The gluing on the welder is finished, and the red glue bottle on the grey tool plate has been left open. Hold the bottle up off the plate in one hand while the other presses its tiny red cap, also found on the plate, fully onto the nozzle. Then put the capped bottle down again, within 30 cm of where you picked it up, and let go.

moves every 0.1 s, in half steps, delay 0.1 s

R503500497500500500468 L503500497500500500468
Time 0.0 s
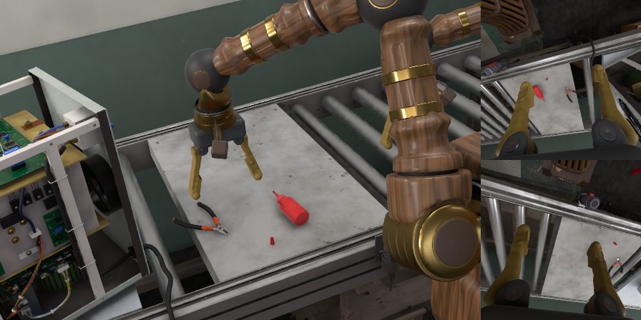C531 R567657519500600500407500464100e643590516 L474640466500600500407501464100e542556442

L503502503
R497500497501500501500 L507510510
R493502498501498504500 L515526530500498500500
R489506500501498507500 L523542550
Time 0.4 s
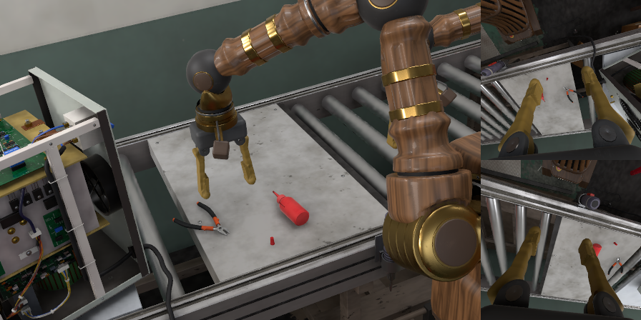C531 R566657520500600500407500464068e643590516 L474641468500600500407500464068e542556443

R486508502501496510500 L532560574499496499500
R482512504503496511500 L539574593497496500500
R479512504504494513500 L543586603497496500500e484568584
R479514504504494513500 L545590609499496499500e478572581
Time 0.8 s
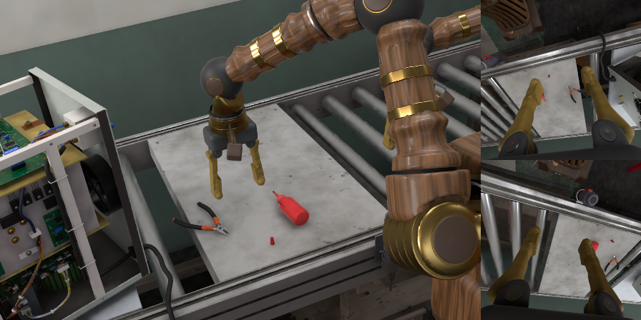C531 R564659520495600501407496462068e643591516 L479650479501600499407500462068e543560449

R477514502504494516500 L547592610499494499500e468572574
R477514502502494514500 L548592612e466576574
R476514504504494516500 L548592612500494500500e467584576
R476512504502496514500 L548592612500494500500e466592574
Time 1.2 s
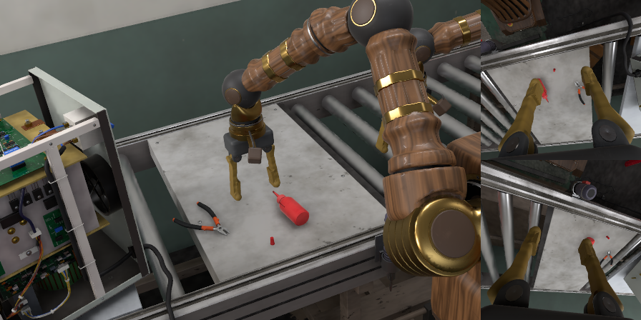C531 R560661521487599503410489459068e643594518 L486666499501600497409500460068e541570460

R477514505504496513500 L548592612500494500500e470604576
R479512504504496513500 L548590612500494500500
R477512505505494514500 L548590612500494500500
R479512504504494516500 L548590612500494497500
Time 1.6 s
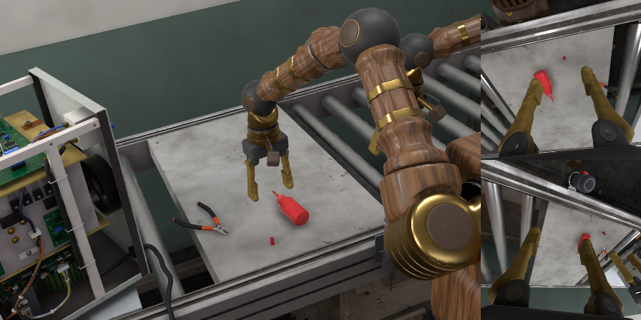C531 R556664523480598504412484456068e643596518 L493680516501600495410499456068e539583470

R479512504502494514500 L547586604
R480512502503496511500 L543578592500496497500
R484510501503496509500 L535562572
R489506500503498509500 L526544550
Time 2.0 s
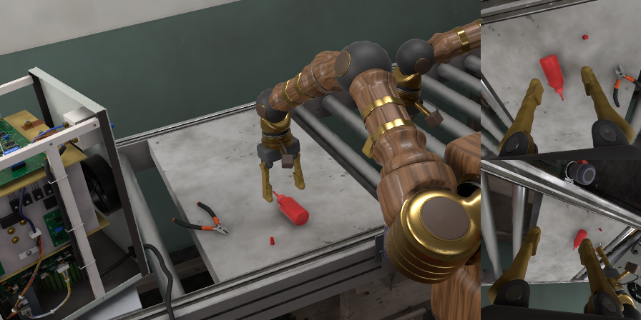C531 R553666524473596505414478453068e643598519 L500693532503600494411500454068e538599478

L516526529501498501500
L510512513
hold
hold
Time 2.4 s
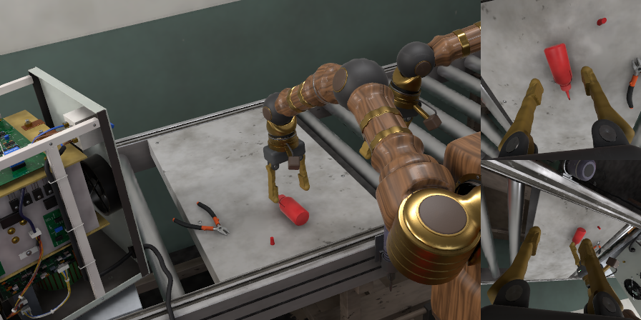C531 R552666524471595505415477453068e643598520 L502697537503600494411500454068e537605479

hold
hold
hold
hold
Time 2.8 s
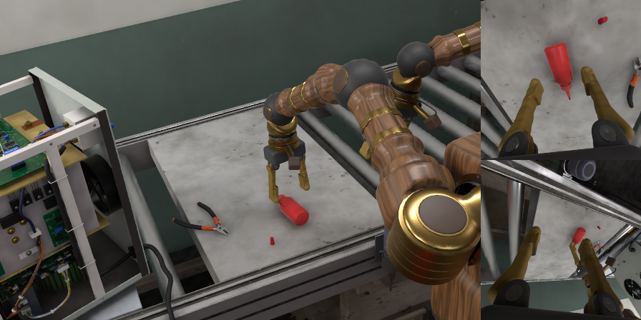C531 R552666524471595505415477453068e643598520 L502697537503600495411500454068e537605479

R502498493 L502494493
hold
hold
hold
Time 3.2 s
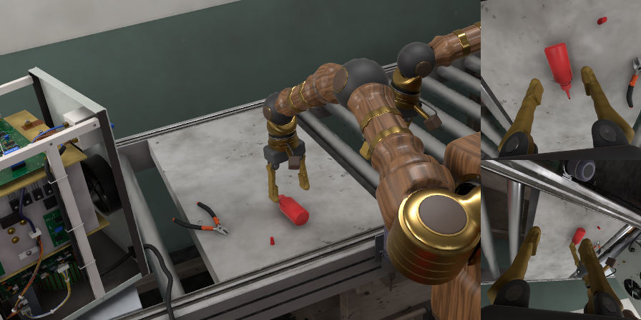C531 R552666524471595505415477453068e643598520 L502697537503600495411500454068e537604479

hold
L503504494
L503510494
L504526493
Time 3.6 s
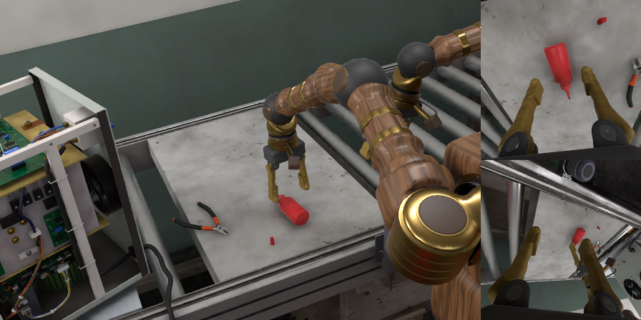C531 R552666523471595505415477453068e643598520 L502697537503600495411500454068e537604479

L503538494
L502550493
L502556493
L502554493
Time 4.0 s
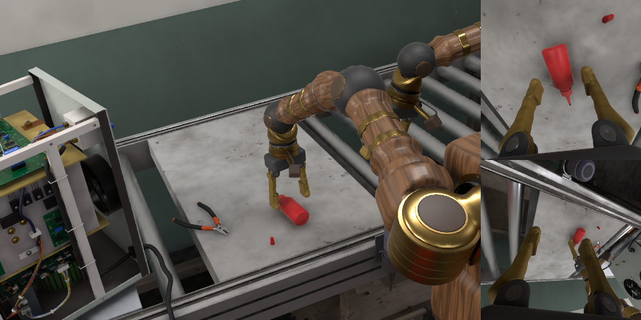C531 R552666524471595505415477453068e643598520 L502704536503600494411500454068e536610480

L503544494
L503528494
hold
hold
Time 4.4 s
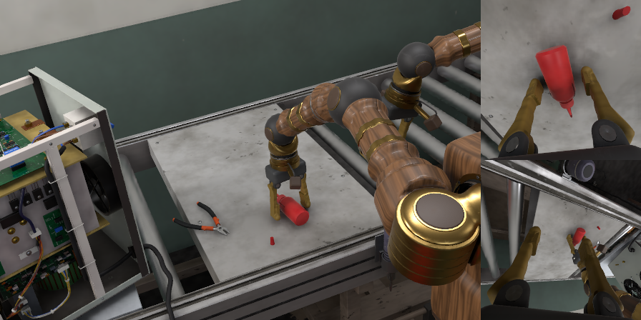C531 R552666524471595505415477453068e643598520 L502710537503600494411500454068e535614481

hold
L504498493501500499465
hold
hold
